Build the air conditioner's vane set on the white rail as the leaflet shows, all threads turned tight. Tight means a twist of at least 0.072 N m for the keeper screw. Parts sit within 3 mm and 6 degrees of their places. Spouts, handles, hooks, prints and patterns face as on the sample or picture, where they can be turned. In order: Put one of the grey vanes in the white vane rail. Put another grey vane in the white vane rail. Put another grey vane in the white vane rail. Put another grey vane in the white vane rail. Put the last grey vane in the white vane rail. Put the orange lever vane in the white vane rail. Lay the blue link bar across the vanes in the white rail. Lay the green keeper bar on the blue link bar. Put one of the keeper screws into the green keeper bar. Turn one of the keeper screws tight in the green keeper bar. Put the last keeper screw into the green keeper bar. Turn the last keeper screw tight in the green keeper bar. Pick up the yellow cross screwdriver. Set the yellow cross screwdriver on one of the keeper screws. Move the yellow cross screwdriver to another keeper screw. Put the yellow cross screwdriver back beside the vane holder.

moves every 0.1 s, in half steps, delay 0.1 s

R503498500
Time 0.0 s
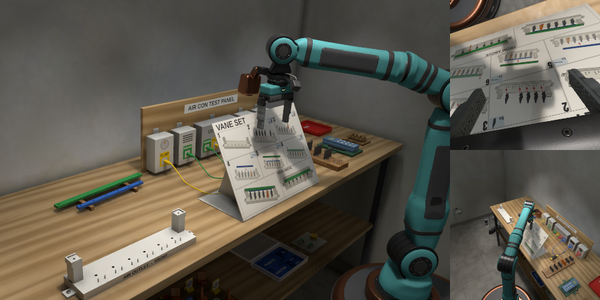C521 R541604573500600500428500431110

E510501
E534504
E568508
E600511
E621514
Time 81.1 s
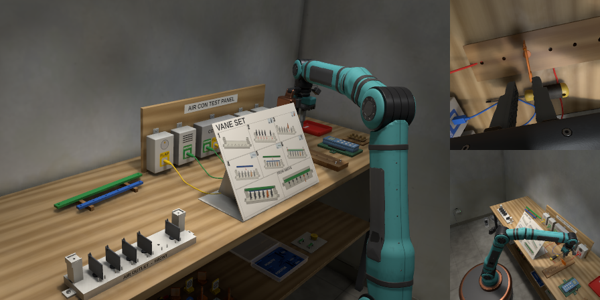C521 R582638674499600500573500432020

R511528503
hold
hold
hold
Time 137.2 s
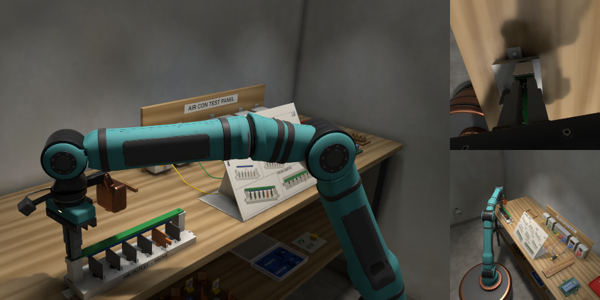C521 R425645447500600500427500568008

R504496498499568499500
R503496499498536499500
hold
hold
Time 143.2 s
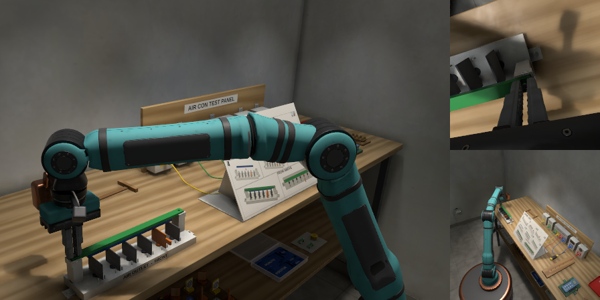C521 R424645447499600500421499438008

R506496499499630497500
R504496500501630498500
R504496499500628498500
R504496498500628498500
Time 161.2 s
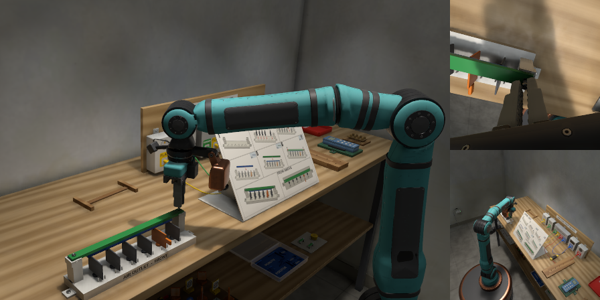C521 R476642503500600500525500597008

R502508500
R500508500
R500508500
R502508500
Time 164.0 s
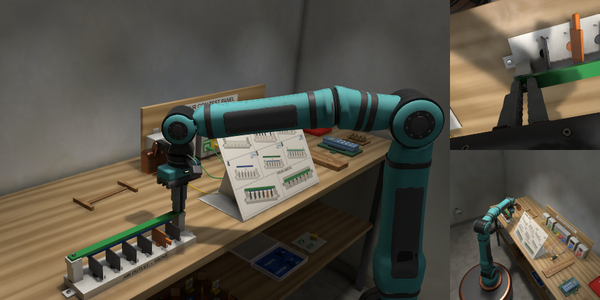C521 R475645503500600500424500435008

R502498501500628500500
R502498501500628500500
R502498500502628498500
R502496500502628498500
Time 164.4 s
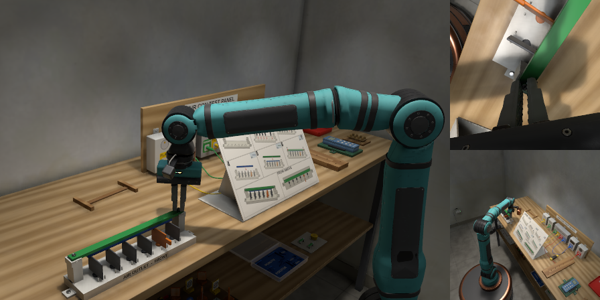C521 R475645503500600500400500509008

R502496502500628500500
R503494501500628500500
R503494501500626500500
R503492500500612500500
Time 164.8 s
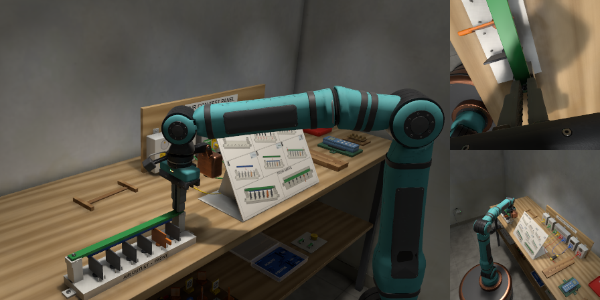C521 R475645503500600500438500578008

R503492499500590500500
R504492502500558500500
R504492501500528500500
hold
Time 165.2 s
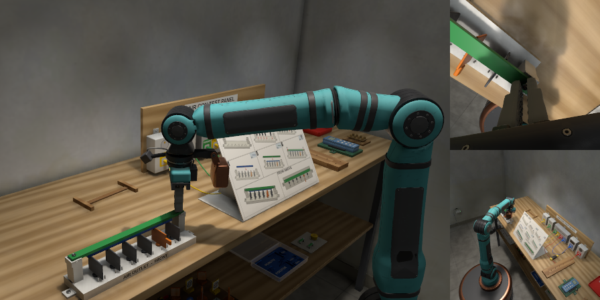C521 R475645503500600500485500599008

hold
R504492501500500500500
R504492501500498500510
R504492501500482500508
R504492501500460500500
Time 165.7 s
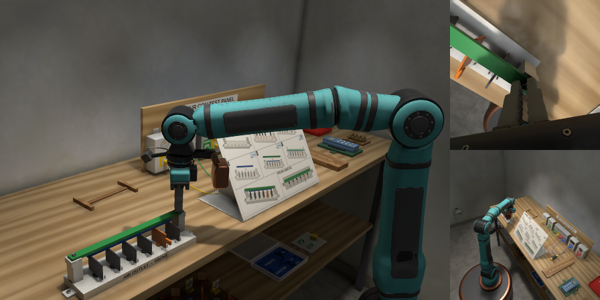C521 R475645503500600500487500599009

R502496500500428500500
R500498500500400500500
R503498499500380500500
R503498499500374500500
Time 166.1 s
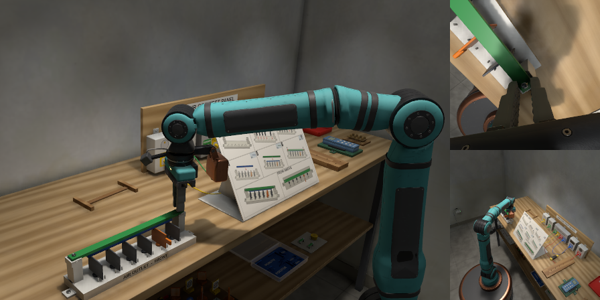C521 R475644503500600500450500587016

R503498500500372500500
R503498500500372500500
R502498499501372502500
R504498499500372502500
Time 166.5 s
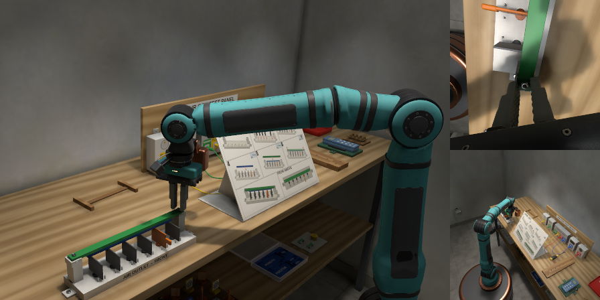C521 R475644503501600500403501525016

R504498500500372502500
R504498501500372500500
R502498501500372500500
R503498499500372500500
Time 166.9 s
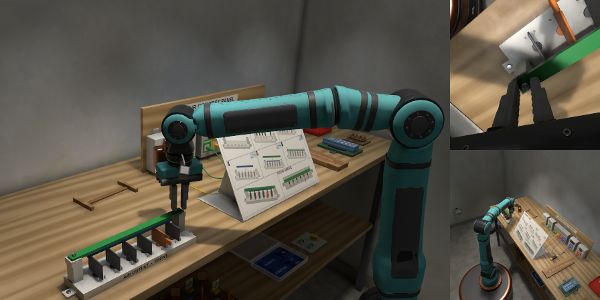C521 R475644503500600500415500447016

R503498500499372501500
R503498500498372501500
R503498501498374501500
R502498500500374500500
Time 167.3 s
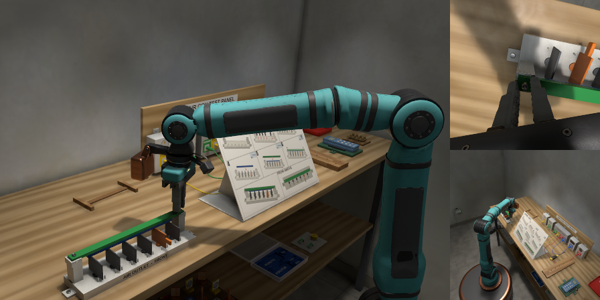C521 R475644503500600500479500402016

R502498500500372500500
R502498498500372500500
R503498499500372500500
R503498499499372502500
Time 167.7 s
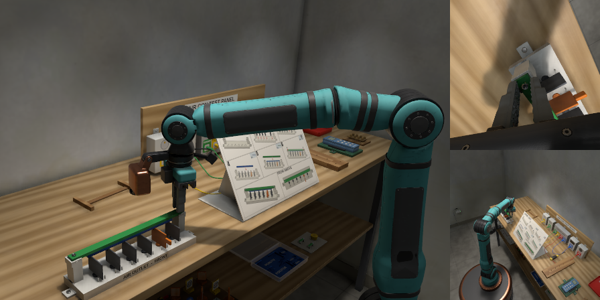C521 R475645503500600501556500417016

R503496500499372501500
R503496501499372498500
R503498501499372498500
R502500500500372500500
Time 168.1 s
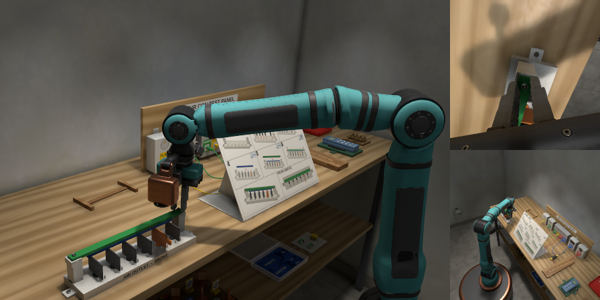C521 R475645503500600500598500483016

R502498500500374500500
R502496500500374500500
R502498501500372500500
R503498500500382500500
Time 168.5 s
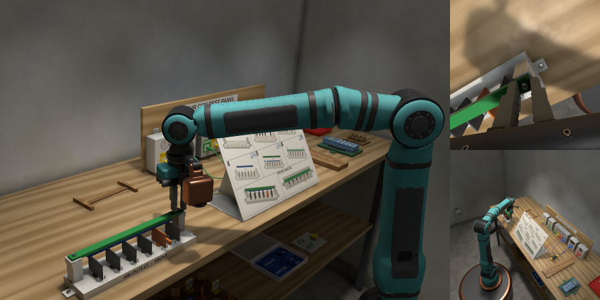C521 R475645503500600500581500559016

R504498499500402500500
R502498499500442500484
R502498499500496500500
R502498499500548500500
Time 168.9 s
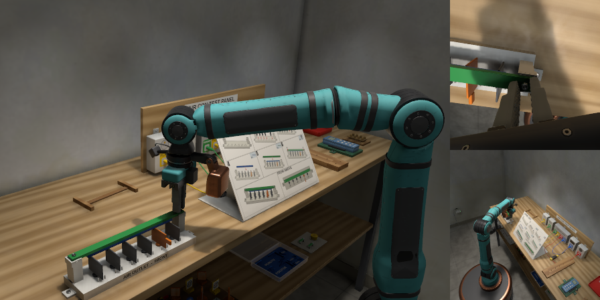C521 R475645503500600500531500595009

R502498499500592500500
R503498501500616500500
R503498501500626500500
R503498500500626500500
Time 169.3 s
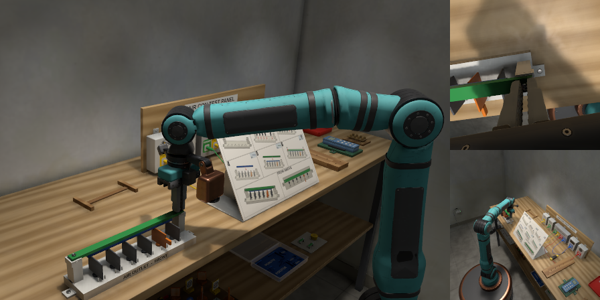C521 R475645503500600500570500572008

R502498501500628500500
R502498501500628500500
R502498500500628502500
R502498500502628502500
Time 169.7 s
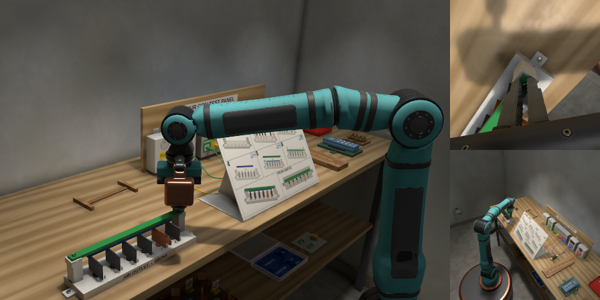C521 R475645503501600500600499500008

R502498500502628502500
R503498501500628500500
R503498501500626500500
R503498500501628501500
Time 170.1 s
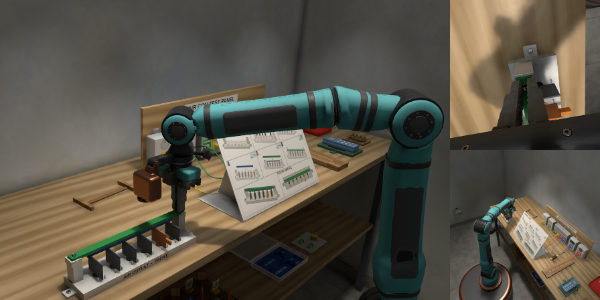C521 R475645503500600500569500428008

R502498501502628501500
R502498501502628501500
R502496500500628500500
R502496500502628500500
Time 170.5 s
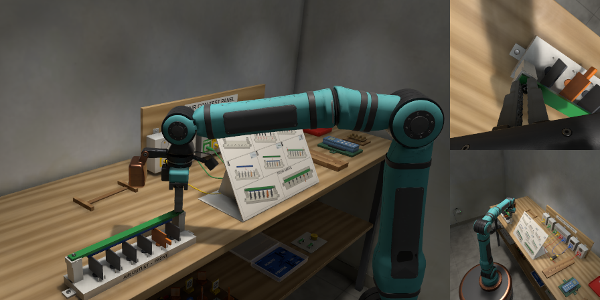C521 R475645503500600500496500400008

R502496500502626500500
R503496501502626499500
R503496500500628500500
R503496500500628500500
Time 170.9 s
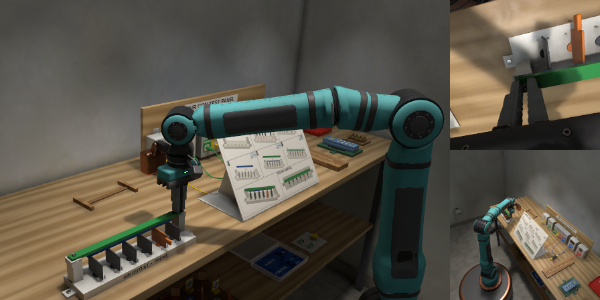C521 R475645503500600500426500433008

R503496499502628501500
R502496501503628499500
R502496500500628500500
R502496500500628500500
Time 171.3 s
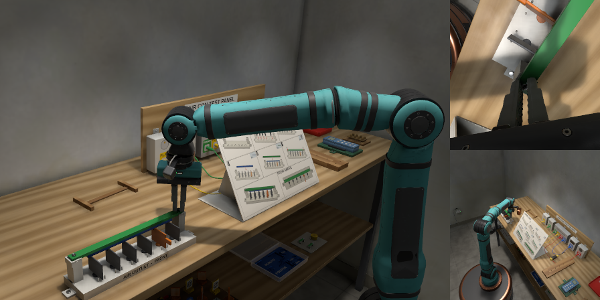C521 R475645503500600500400500507008

R502496499500628500500
R502496499500628500500
R503496500500622500500
R503496500500604500500
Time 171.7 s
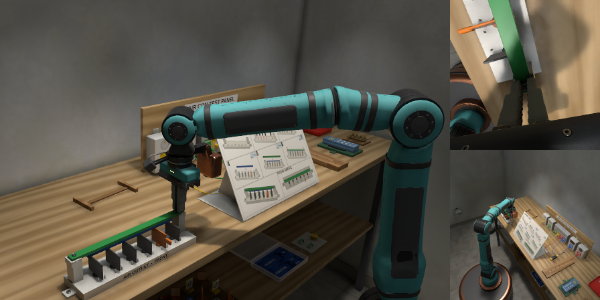C521 R475645503500600500436500577008

R503496499500578500500
R502496501498546499500
hold
hold
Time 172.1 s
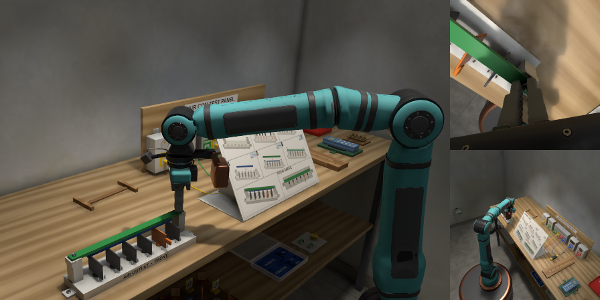C521 R475645503500600500484500599008

hold
R502496500500476502510
R502496500500450502508
R502496500500414502500
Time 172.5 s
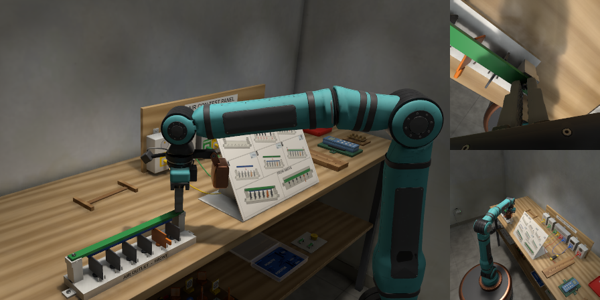C521 R475645503501600499484501599015

R502498499502392501500
R503498499502378501500
R503498499500374500500
R503496500500372500500
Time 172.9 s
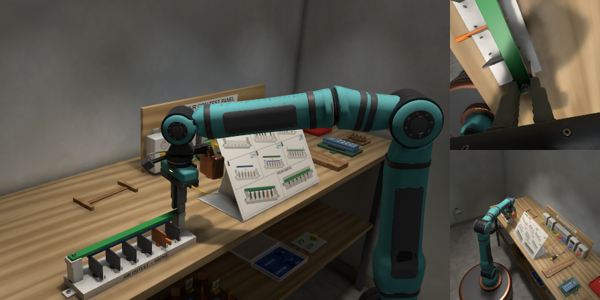C521 R475645503500600500430500571016

R503496501500372500500
R504496500501372502500
R504498499500372502500
R504498500500372502500
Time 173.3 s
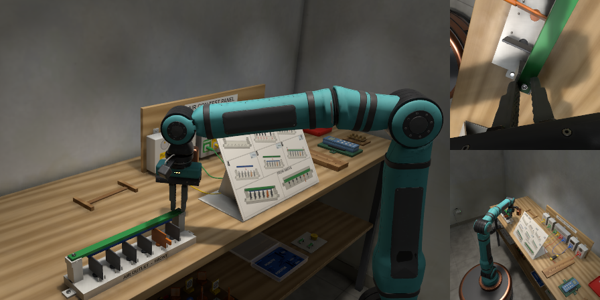C521 R475645503501600500400501499016

R502498500500372500500
R502498501500372500500
R503498500500372500500
R503496500499372501500
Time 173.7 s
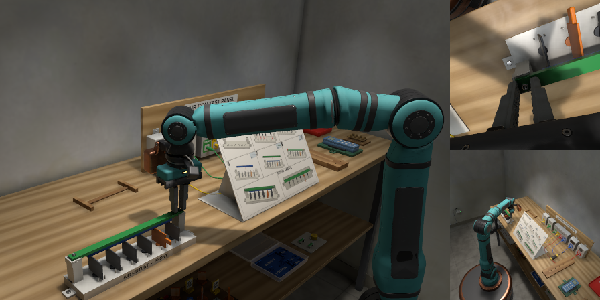C521 R475645503500600501432501427016

R503496501498372501500
R502496499498372501500
R502498500500372500500
R502498500500372500500
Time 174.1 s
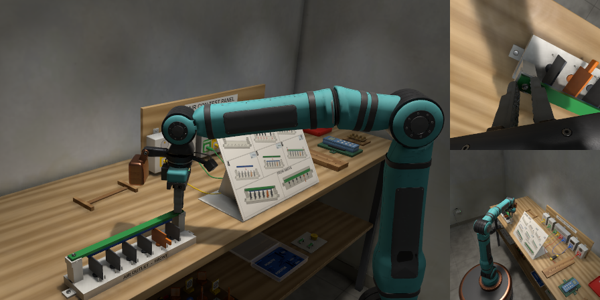C521 R475645503500600500505500400016

R502498501500374500500
R503496499500374500500
R503496500499372502500
R503496500498372501500
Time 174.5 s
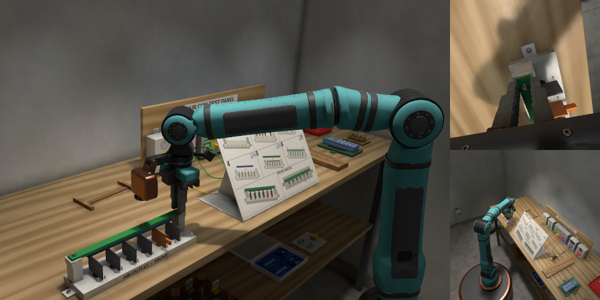C521 R475645503500600500575500434016

R503498501500372500500
R502498499500372500500
R502498500500372498500
R502496500500372500500
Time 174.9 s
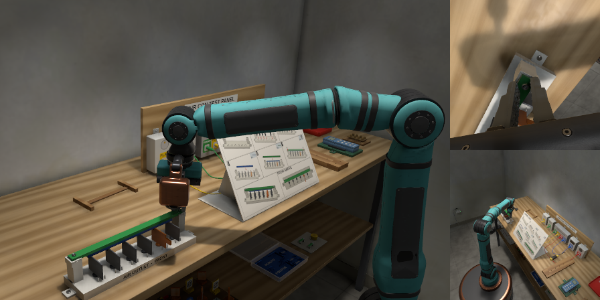C521 R475645503499600500600501509016

R502498501500374500500
R504496500500374500500
R503498500500388500500
R503496500500410500484
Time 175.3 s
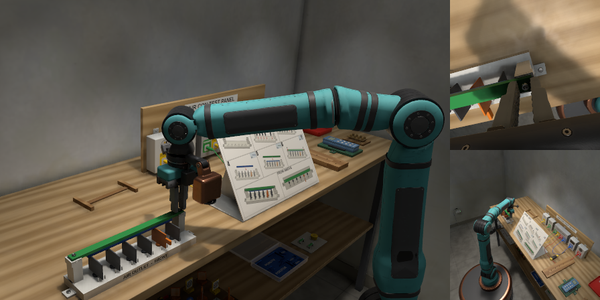C521 R475645503500600500563500577016

R502498499500458500500
R502496499502512499500
R502496499502564499500
R502496499500600500500
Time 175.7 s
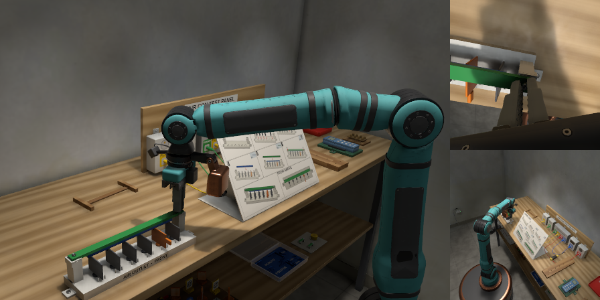C521 R475645503500600500534500594008

R503498501500620500500
R503498500500626500500
R503498500500628500500
R503498499499628502500
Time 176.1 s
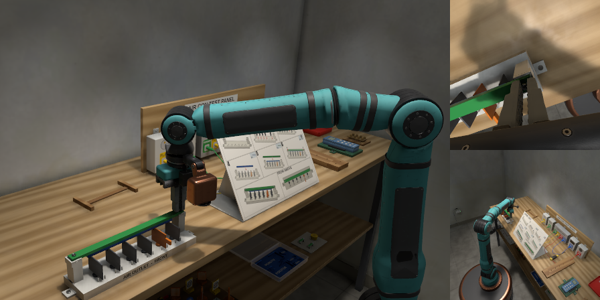C521 R475645503501600500586499552008

R503496499499628502500
R502496500500628502500
R502496500500628502500
R502496499501628502500
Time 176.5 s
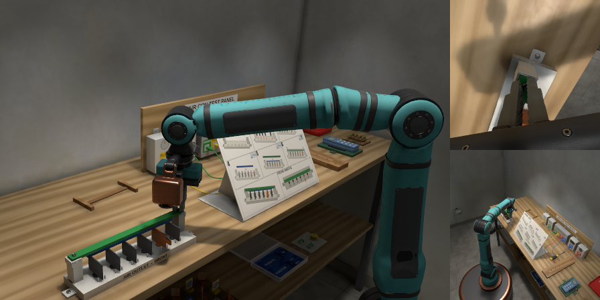C521 R475645503500600500597500474008

R502496499501628502500
R502496499500628500500
R503496500500626500500
R502496501500626500500
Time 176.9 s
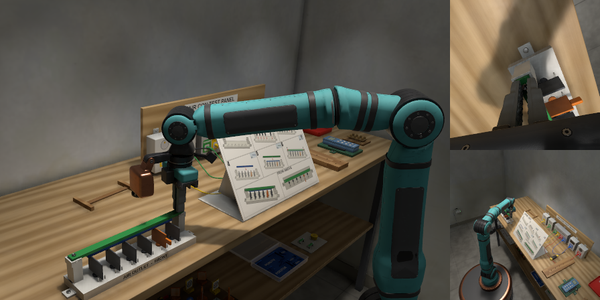C521 R475645503500600500548500412008

R502496501502628501500
R502496500502628500500
R502496500502628500500
R502496499502628499500
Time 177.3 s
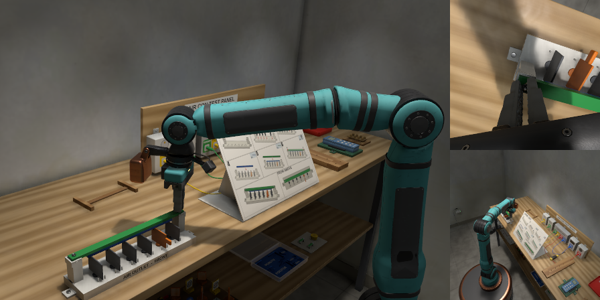C521 R475645503500600500471500404008

R503496501502628499500
R503496500500628500500
R502496501500628500500
R502496501502628501500
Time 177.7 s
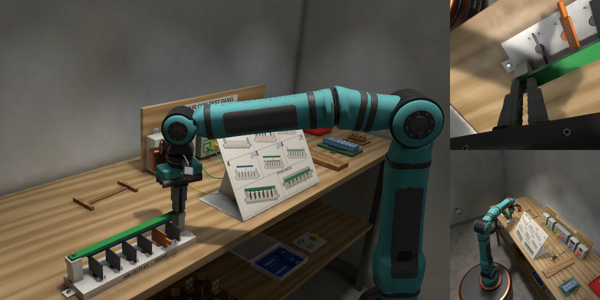C521 R475645503500600500411500455008

R502496501502628499500
R502496500502626498500
R502496500500626500500
R503496501500628500500
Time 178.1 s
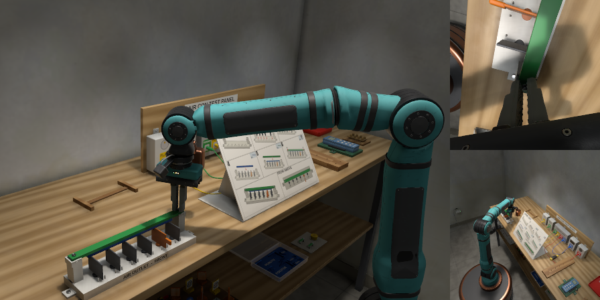C521 R475645503500600500406500533008

R503496501500628500500
R503496500500618500500
R503496500500598500500
R502496501500568500500
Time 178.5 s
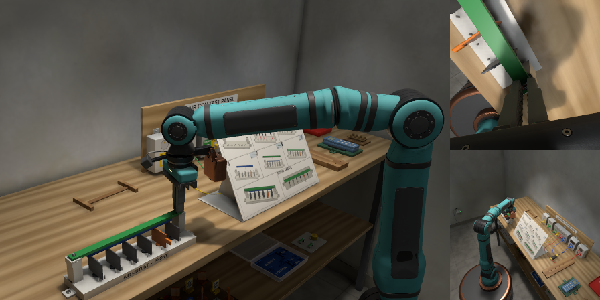C521 R475645503500600500457500590008

R502496501500536500500
hold
hold
hold
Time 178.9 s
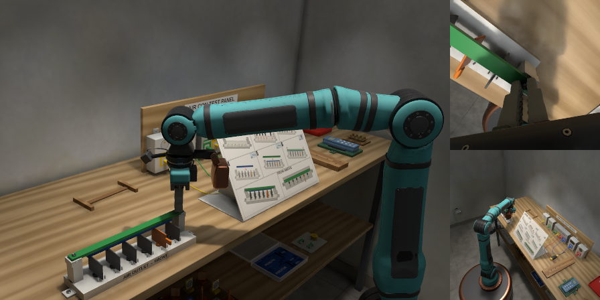C521 R475645503500600500486500599008

R502496500500478500510
R502496500500450500508
R504496501500416500500
R504498499500392500500
